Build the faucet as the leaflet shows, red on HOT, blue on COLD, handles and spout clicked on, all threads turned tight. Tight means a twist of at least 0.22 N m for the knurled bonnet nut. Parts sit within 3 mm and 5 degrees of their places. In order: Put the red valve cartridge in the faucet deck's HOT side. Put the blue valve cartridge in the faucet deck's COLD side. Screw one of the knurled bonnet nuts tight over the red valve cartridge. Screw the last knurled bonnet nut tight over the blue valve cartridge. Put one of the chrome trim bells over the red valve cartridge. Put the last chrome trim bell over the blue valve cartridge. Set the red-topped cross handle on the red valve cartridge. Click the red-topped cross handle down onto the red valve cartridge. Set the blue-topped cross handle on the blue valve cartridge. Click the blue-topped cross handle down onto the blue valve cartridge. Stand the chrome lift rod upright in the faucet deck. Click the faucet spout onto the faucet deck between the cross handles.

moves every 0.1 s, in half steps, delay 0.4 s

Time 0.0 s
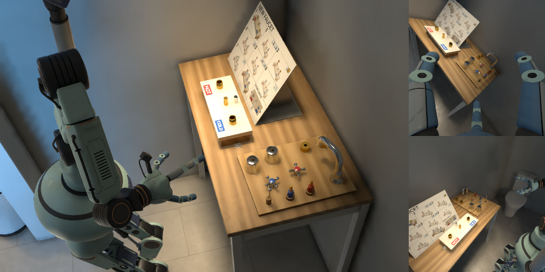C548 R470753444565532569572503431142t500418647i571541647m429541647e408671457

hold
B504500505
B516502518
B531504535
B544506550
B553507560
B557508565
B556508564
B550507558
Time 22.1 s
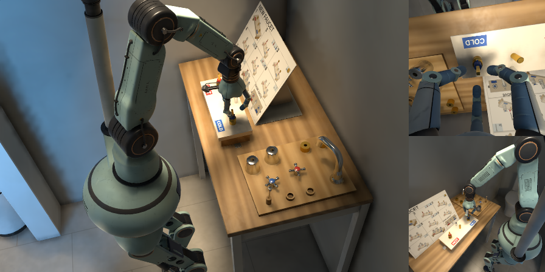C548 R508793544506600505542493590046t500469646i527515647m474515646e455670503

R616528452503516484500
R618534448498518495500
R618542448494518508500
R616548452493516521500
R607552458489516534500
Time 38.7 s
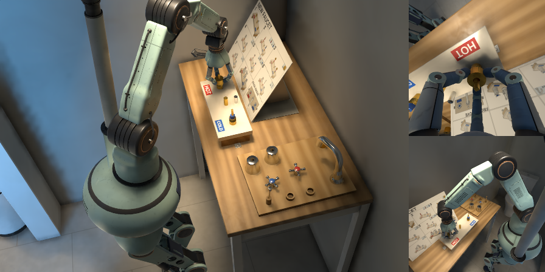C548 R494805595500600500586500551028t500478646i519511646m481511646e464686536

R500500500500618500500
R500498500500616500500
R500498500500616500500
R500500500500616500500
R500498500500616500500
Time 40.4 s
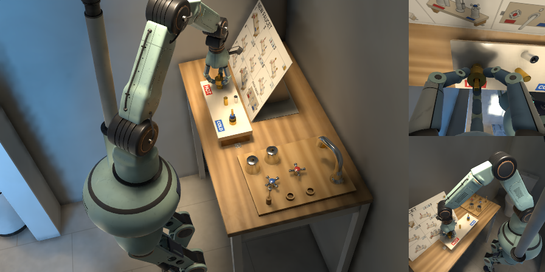C548 R494805595500600500476500403028t500478646i519511646m481511646e464686536

R499498502500494500500t500499500i499500500m501500500
R500498500500492500500t500498500i502501500m498501500
R498498499500486500500t500496500i503501500m497502500
R498498499500464500500
R500500500500438500500
R500500500500412500500t500500499
R500500500500392500500t500501500
R500500500500386500500t500499500i502501500m499501500
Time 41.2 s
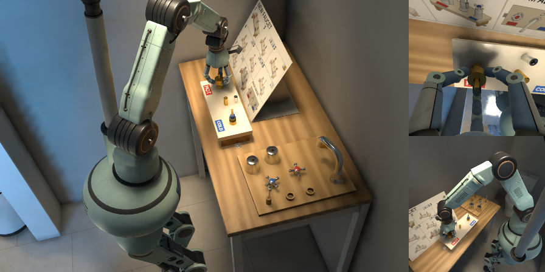C548 R494804595500600500482500402034t500475646i521513647m479513646e464686536

R500500500500386500500t500499501
R500500500500384500500i502501500
R500500500500384500500t500499501m499500500
R500500500499384502500
R500500500499386502500t500499500
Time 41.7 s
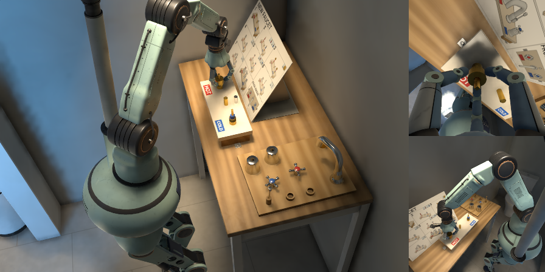C548 R494804595500600500570500428037t500473646i523513646m477514646e463686536

R500500500502384501500
R500500500502384501500
R500500500500384500500
R500500500500384500500
R500500500500384500500
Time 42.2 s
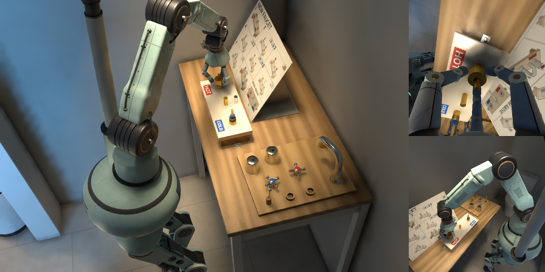C548 R494804595500600500596500528040t500472647i524514646m476514646e463686536

R500500500500384500500
R500500500500384500500
R500500500500384500500
R500500500500384500500
R500500500500384500500
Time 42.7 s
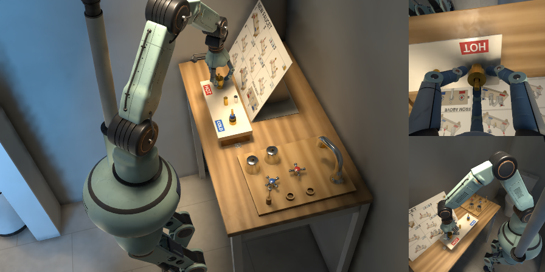C548 R494804595500600500519500598040t500472646i524514646m476514646e463686536

R500500500500386500500
R500500500500384500500
R500500500500384500500
R500500500500384500500
R500500500500386500500
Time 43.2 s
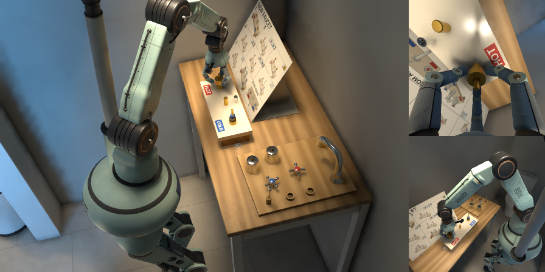C548 R494804595500600500422500562040t500472646i524514646m476514646e463686536

R500500500500386500500
R500500500502402501500
R500500500502424501500
R500500500500456500500
hold
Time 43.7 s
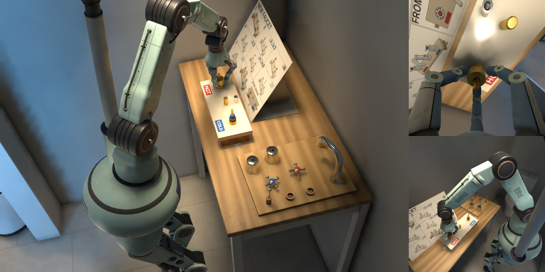C548 R494804595500600500409500460040t500472646i524514646m476514646e463686536

hold
hold
hold
hold
R500502500
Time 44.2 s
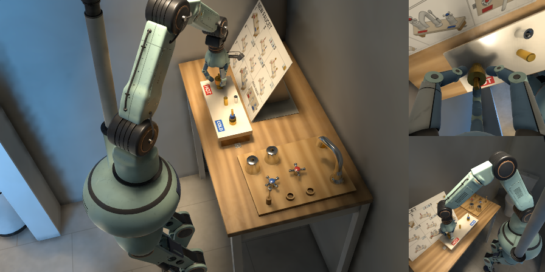C548 R494804595500600500437500423040t500472646i524514646m476514646e463686536

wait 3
Rt500505500i496498500m504498500
hold
Ri496498500m504498500
Rt500502500i496497500m504497500
Rt500499500i500499500m504497500
Rt500504499i495497498m505497498
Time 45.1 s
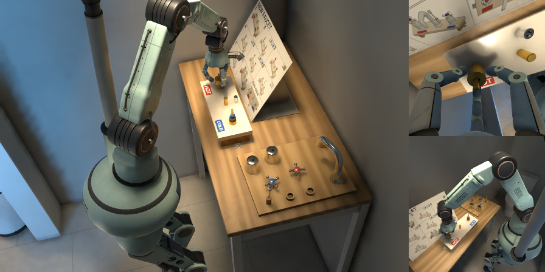C548 R494805595500600500437500423037t500474646i523513647m477513647e464686536

Rt500513494i485491492m515492492
Rt500517492i480489489m518490489
R502500501500516500500t500516493
R500498500500546500500
R500498500500576500500m517489491
R500498500500598500500t500514494
R500498500500612500500t500515494i480489490m518488490
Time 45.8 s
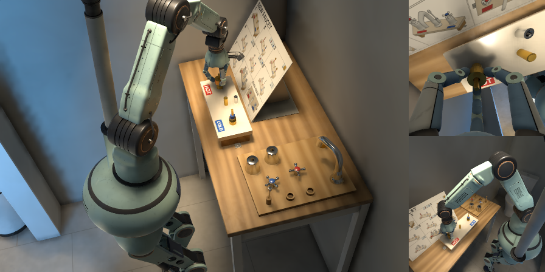C548 R494805595500600500435500424029t500477646i520511646m481511646e464686536

R500498500500616500500t500517493i478488488m521487488
R500498500498618499500t500519491i475487486m523486486
R500498500498616499500t500520490i474486485m524485485
R500498500500618500500
R500498500500618500500
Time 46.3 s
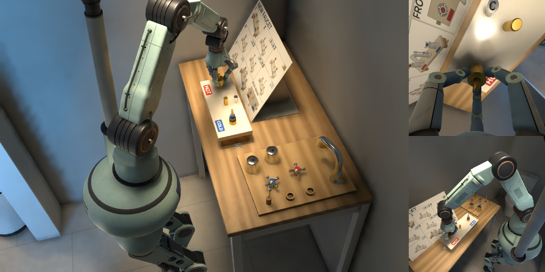C548 R494805595500600500400500497029t500477646i520511646m481511646e464686536

R500498500500616500500
R500498500500616500500
R500498500500618500500
R500498500500618500500
R500498500500616500500
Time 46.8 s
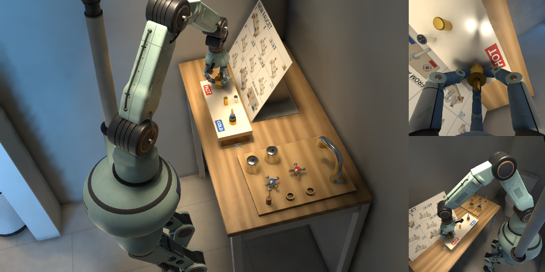C548 R494805595500600500452500588029t500478646i519511646m481511646e464686536

R500498500500616500500
R500498500500616500500
R500498500500616500500
R500498500498618499500
R500498500498616499500
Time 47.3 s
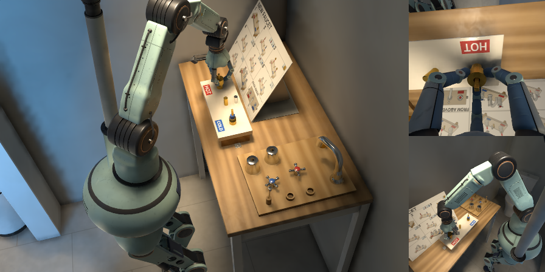C548 R494805595500600500556500583028t500478646i519511646m481511646e464686536

R500498500500616500500
R500498500500616500500
R500498500500616500500m525486485
R500498500501618498500
R500498500499618497500
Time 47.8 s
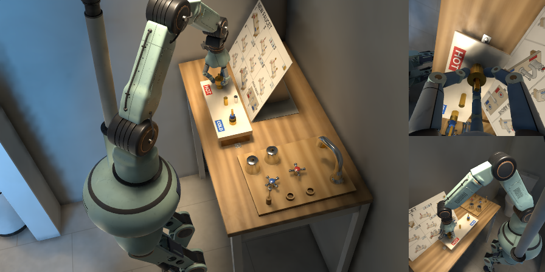C548 R494805595500600500599500488028t500478646i519511646m481511646e464686536

R500498500498618499500
R500498500500608500500
R500498500500590500500
R500498500500562500500
R500498500500528500500t500517492i477488487m522488487
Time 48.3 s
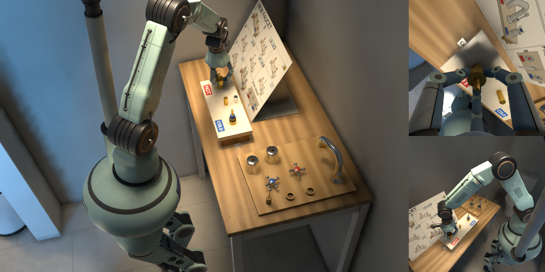C548 R494805595500600500534500406028t500478646i519511646m481511646e464686536

Rt500514494i482491491m518490491
hold
hold
Rt500514494
Rt500510496i486492493m514492493
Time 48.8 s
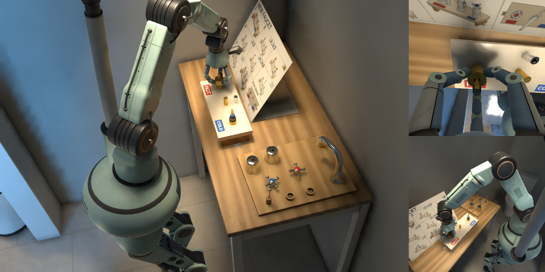C548 R494805595500600500477500403029t500478646i519511646m481511646e464686536

R500500500500498500500t500504499i495497498m505497498
R500500500500496500500t500499500i501500500m499501500
R500498500500492500500t500497500i503502500m497502500
R500500500500486500500t500496500i503502500m497502500
R500500500500464500500
R500500500500436500500i502501500m498501500
R500500500500410500500
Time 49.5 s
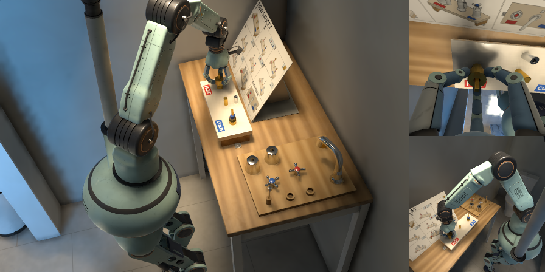C548 R494805595500600500479500402032t500476646i521512646m479512646e464686536

R500500500500392500500t500499500
R500500500500384500500i501500500m499500500
R500500500499382502500
R500500500499382502500
R500500500502384501500
